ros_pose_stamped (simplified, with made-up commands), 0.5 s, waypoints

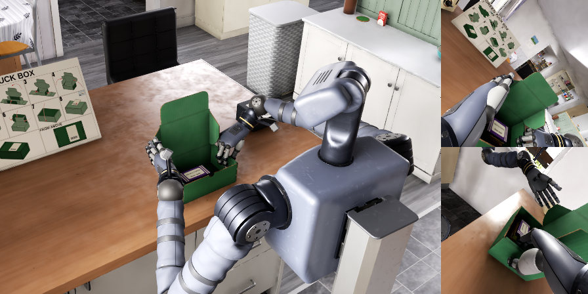R 605 -108 990, 2 15 -99, -14 98 15, 5, tips 16 41 124, 24 61 125, 6 61 124, -10 43 56, -22 42 51. L 566 101 1137, 42 -90 -6, -89 -43 16, 32, tips 55 -104 74, 27 -144 97, 6 -157 97, -18 -145 97, -39 -121 88. Base. Camera -650 804 2129, 67 -47 -57, -54 -84 6
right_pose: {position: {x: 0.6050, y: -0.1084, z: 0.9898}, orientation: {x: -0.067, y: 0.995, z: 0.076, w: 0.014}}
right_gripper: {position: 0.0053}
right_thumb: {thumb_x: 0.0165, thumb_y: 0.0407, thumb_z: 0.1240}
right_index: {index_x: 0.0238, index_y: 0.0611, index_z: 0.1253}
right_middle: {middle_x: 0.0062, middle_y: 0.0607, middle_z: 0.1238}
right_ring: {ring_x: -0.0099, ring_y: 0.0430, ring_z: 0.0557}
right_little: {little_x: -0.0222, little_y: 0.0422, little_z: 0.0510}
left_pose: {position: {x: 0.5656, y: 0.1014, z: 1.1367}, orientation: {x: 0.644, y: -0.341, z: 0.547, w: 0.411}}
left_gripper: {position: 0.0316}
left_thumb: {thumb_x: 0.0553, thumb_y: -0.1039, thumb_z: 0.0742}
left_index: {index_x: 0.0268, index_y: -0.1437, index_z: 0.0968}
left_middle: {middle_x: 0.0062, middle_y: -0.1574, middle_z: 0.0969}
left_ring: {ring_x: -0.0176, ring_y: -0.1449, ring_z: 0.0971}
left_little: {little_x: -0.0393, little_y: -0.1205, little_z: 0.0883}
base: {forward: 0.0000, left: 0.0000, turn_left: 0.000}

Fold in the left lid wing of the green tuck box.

right_pose: {position: {x: 0.6047, y: -0.1081, z: 0.9897}, orientation: {x: -0.063, y: 0.995, z: 0.076, w: 0.009}}
right_gripper: {position: 0.0000}
right_thumb: {thumb_x: 0.0184, thumb_y: 0.0536, thumb_z: 0.1191}
right_index: {index_x: 0.0232, index_y: 0.0565, index_z: 0.1235}
right_middle: {middle_x: 0.0060, middle_y: 0.0560, middle_z: 0.1219}
right_ring: {ring_x: -0.0100, ring_y: 0.0430, ring_z: 0.0557}
right_little: {little_x: -0.0216, little_y: 0.0418, little_z: 0.0509}
left_pose: {position: {x: 0.5547, y: 0.0592, z: 1.1344}, orientation: {x: 0.676, y: -0.295, z: 0.567, w: 0.366}}
left_gripper: {position: 0.0280}
left_thumb: {thumb_x: 0.0556, thumb_y: -0.1030, thumb_z: 0.0755}
left_index: {index_x: 0.0272, index_y: -0.1438, index_z: 0.0967}
left_middle: {middle_x: 0.0031, middle_y: -0.1504, middle_z: 0.1050}
left_ring: {ring_x: -0.0176, ring_y: -0.1441, ring_z: 0.0979}
left_little: {little_x: -0.0404, little_y: -0.1227, little_z: 0.0851}
base: {forward: -0.0001, left: 0.0000, turn_left: 0.000}
